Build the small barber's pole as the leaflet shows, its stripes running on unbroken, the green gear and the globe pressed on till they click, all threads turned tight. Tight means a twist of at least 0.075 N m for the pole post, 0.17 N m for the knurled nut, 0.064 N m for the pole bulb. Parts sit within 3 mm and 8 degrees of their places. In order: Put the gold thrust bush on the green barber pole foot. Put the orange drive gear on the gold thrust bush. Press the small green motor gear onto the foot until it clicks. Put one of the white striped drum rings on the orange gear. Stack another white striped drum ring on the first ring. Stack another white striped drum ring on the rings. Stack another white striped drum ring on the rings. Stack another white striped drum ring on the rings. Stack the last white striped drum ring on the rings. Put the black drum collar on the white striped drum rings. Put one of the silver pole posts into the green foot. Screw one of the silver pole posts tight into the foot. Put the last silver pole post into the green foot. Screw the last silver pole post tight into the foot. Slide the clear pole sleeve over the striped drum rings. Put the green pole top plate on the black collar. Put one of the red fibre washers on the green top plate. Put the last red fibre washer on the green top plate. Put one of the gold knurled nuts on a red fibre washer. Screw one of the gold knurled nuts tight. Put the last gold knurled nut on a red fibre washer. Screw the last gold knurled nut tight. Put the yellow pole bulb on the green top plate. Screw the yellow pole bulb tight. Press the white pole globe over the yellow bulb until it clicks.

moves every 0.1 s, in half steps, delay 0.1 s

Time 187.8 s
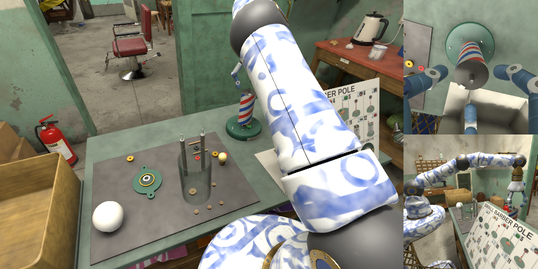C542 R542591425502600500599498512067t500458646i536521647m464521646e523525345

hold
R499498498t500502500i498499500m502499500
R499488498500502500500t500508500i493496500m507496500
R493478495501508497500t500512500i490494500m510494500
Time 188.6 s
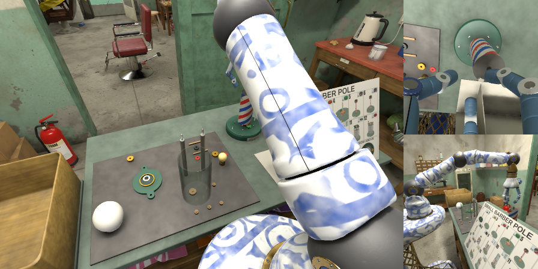C542 R531588416507600500600493496037t500474646i524514647m477513647e511519337

R408532438499528489500t500503500i497498500m503498500e410496446
R407536436497528490500i496498500m504498500e415508448
R412542441496528488500t500503501m502499501
R417550447496528488500t500503499i496498499m504498499
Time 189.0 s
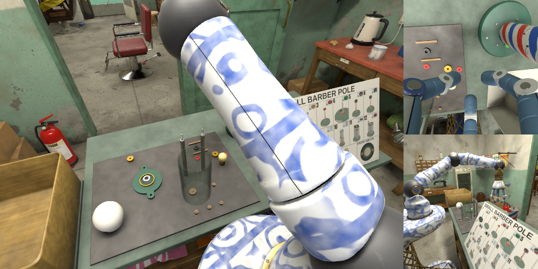C542 R512596403515599497596485475030t500477647i520512646m480512646e493519326

R424562452495528491500t500501500i499499500m501499500
R434570458495530491500
R448580466495530491500
R459588474494528492500
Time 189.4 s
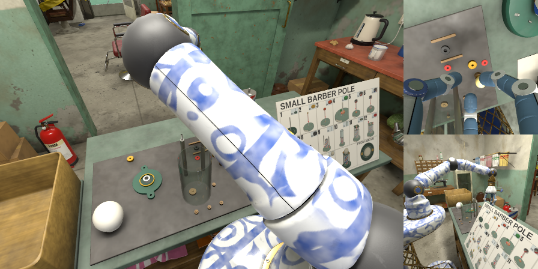C542 R498611393521597490586477455027t500478646i519511646m481511646e483528321

R473592483494524492500
R483592489494522494500
R491578496497518495500
R497556499498514496500e500544513
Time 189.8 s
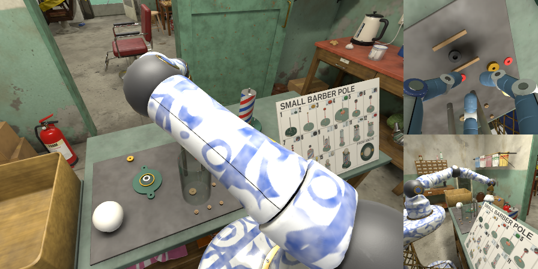C542 R493631390524595482576470443027t500478646i519511646m481510646e480542325

R500532500e499528507
R500514500
hold
hold
